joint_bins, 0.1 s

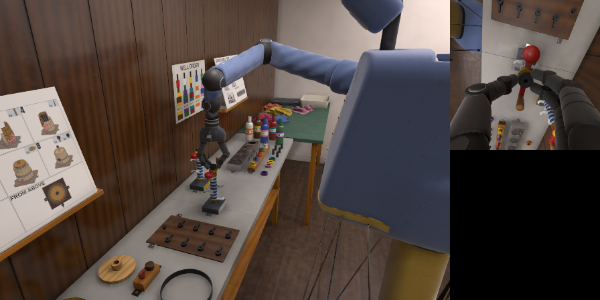R joints 104 21 -104 114 -77 8 163, 647 11 225, 0 0 -100, 94 33 0, 24, tips 0 -25 177, 15 22 178, -15 22 178. Torso joints 749. Base. Camera 10 971 736, 48 -80 -36, -86 -51 -1

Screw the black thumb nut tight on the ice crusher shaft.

129 128 128 128 128 129 118 39 128 128 128 128 128 128 128 128 128 128 128 128 128
